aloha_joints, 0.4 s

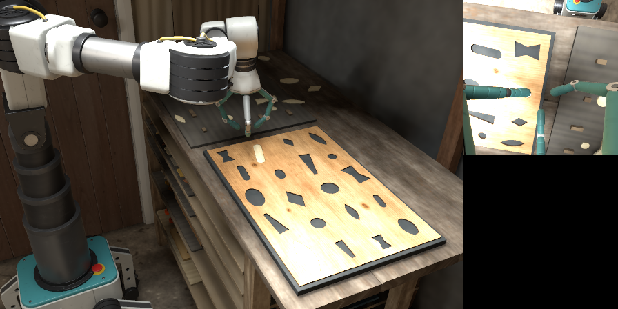R joints 94 52 -102 119 82 -82 2, 539 -215 34, 5 -4 -100, 40 92 -2, 42, tips 0 -27 167, 24 13 167, -24 14 168. Torso joints 337. Base. Camera 32 -1200 716, 35 75 -56, 91 -42 0
[1.643, 0.903, -1.775, 2.078, 1.427, -1.426, 0.030, 0.24, 0.000, -0.027, 0.167, 0.024, 0.013, 0.167, -0.024, 0.014, 0.168, 0.337, 0.000, 0.000, 0.000]

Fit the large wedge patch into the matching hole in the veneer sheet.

[1.618, 0.582, -1.745, 1.935, 1.431, -1.432, 0.205, 0.24, 0.000, -0.028, 0.167, 0.024, 0.013, 0.167, -0.024, 0.014, 0.168, 0.338, 0.000, 0.000, 0.000]
